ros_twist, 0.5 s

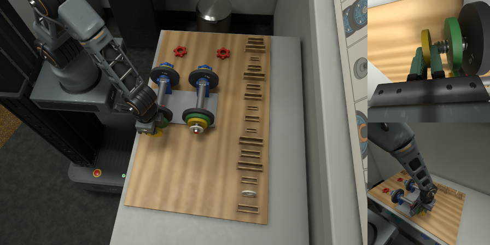R 350 -171 123, -1 0 -100, 3 100 0, 10. Base. Camera 575 -585 1006, -12 45 -89, 99 12 -7

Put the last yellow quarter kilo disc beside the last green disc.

twist: {linear: {x: 0.001, y: 0.014, z: -0.004}, angular: {x: 0.00, y: 0.00, z: 0.00}}
gripper: {position: 0.000}
cmd_vel: {linear: {x: 0.000, y: 0.000}, angular: {z: 0.000}}
